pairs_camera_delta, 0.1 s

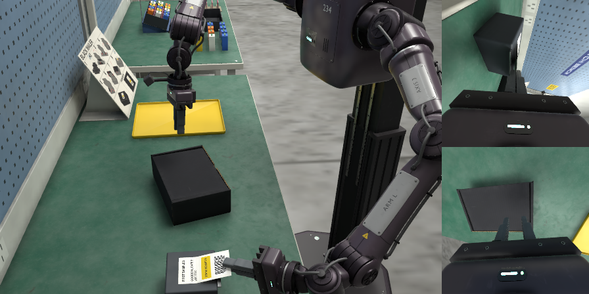R -122 -56 1306, -4 93 37, -34 -36 87, 26. L 19 254 961, -87 -7 48, -22 -83 -52, 0. Base. Camera 806, -1 -86 -52

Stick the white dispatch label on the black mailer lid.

R: position x=+0 y=-1 z=+0 rotation rx=-0.1 ry=+0.0 rz=+0.1 | L: position x=-1 y=-33 z=-6 rotation rx=+0.0 ry=-0.4 rz=-0.3 grip=-1
